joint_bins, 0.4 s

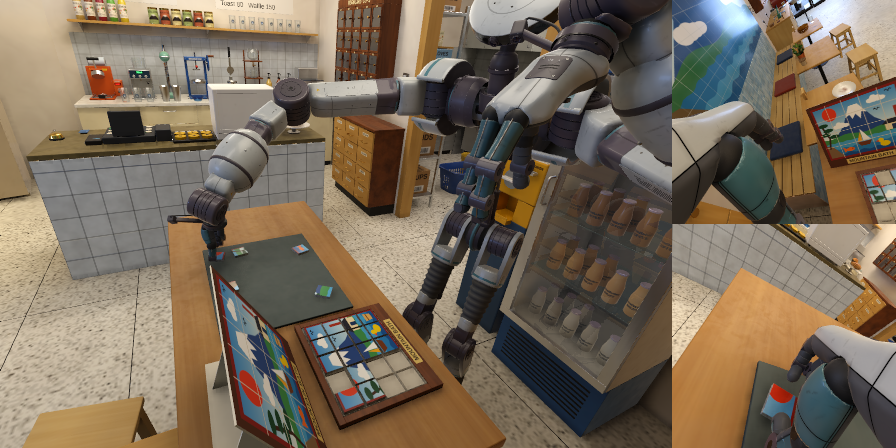R joints 100 40 -123 67 -96 90 -29, 722 -492 30, -1 0 -100, -54 -84 1, 29, tips 25 24 133, 25 92 135, 8 54 93. L joints 85 55 -38 114 65 -103 42, 648 304 505, 0 0 -100, -100 0 0, 119, tips 22 14 152, 30 -130 154, 6 -130 154. Torso joints 544. Base. Camera 1091 474 666, -60 -65 -47, -75 66 5

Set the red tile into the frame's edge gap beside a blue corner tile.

126 127 128 126 128 127 128 62 128 128 128 128 128 128 128 128 128 128 128 128 128 128 128 128 255 128 128 128 128 128 128 128 128 128 128 128 128 128
